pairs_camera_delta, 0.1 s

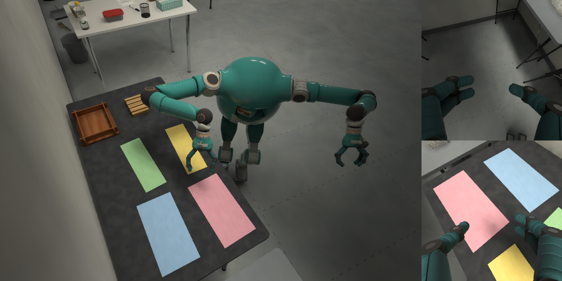R -44 124 1168, -7 96 27, -100 -8 3, 79, tips 0 -49 146, 12 48 147, -12 48 146. L 619 109 1160, 4 96 28, -99 8 -12, 56, tips 0 37 134, 12 -36 136, -12 -36 136. Base. Camera 1136, 4 -62 -78

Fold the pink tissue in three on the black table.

R: position x=+0 y=+0 z=+0 grip=+1 thumb thumb_x=+0 thumb_y=+0 thumb_z=+0 index index_x=+0 index_y=+0 index_z=+0 middle middle_x=+0 middle_y=+0 middle_z=+1 | L: position x=+0 y=+0 z=+0 thumb thumb_x=+0 thumb_y=+1 thumb_z=+0 index index_x=+0 index_y=+0 index_z=-1 middle middle_x=+0 middle_y=+0 middle_z=+0 | base forward=+10 left=+21 turn_left=+1.3
